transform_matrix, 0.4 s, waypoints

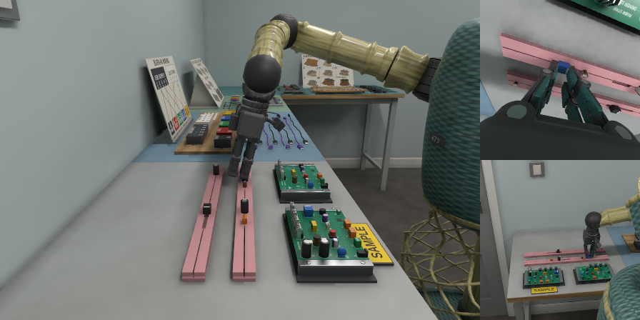R 694 8 45, 24 -1 -97, 6 100 0, 19. Camera 729 772 327, -5 -95 -32, -100 5 -1
matrix: -0.970 0.059 0.237 0.694 0.058 0.998 -0.014 0.008 -0.237 0.000 -0.972 0.045; gripper: 0.019

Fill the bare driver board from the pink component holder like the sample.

matrix: -0.956 0.178 0.233 0.689 0.174 0.984 -0.040 0.006 -0.237 0.003 -0.972 0.073; gripper: 0.000
